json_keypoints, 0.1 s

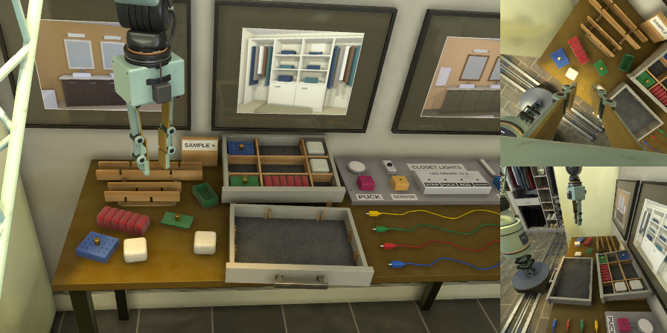R 741 -143 1031, -2 0 -100, 52 -85 -1, 37. Camera -110 -227 1633, 80 -13 -58, -10 -99 7
{"arm": {"points": [743.5, -142.5, 1151.0, 726.3, -118.5, 1031.3, 755.9, -166.6, 1030.7]}}

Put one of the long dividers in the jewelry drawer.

{"arm": {"points": [784.1, -136.3, 1128.0, 769.9, -120.3, 1008.1, 797.5, -152.0, 1007.9]}}
